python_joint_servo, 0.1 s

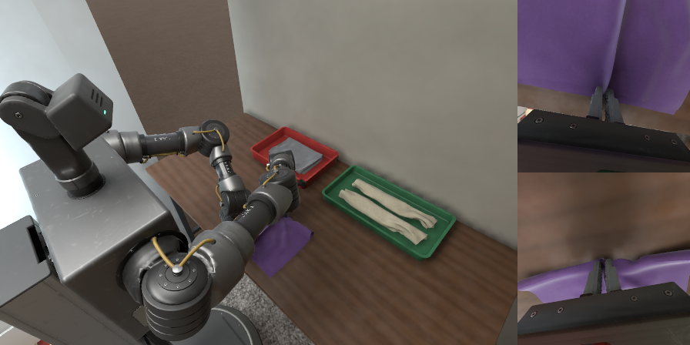R joints 74 -13 -112 36 -66 5 -37, 576 -3 834, 0 0 -100, 1 -100 0, 9. L joints 76 -8 -121 102 -67 -26 21, 353 -5 835, 12 0 -99, 0 -100 0, 7. Torso joints 839. Base. Camera 66 -509 1755, 45 57 -68, 73 -68 -9
right.servo_j([1.283, -0.228, -1.963, 0.629, -1.152, 0.089, -0.645])
right.gripper.move(0.009)
left.servo_j([1.327, -0.148, -2.110, 1.777, -1.168, -0.450, 0.358])
left.gripper.move(0.007)
torso.move(0.839)
base.move(0.000, 0.000, 0.000)

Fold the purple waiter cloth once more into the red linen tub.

right.servo_j([1.279, -0.232, -1.969, 0.615, -1.149, 0.095, -0.652])
right.gripper.move(0.013)
left.servo_j([1.323, -0.148, -2.113, 1.772, -1.165, -0.452, 0.353])
left.gripper.move(0.011)
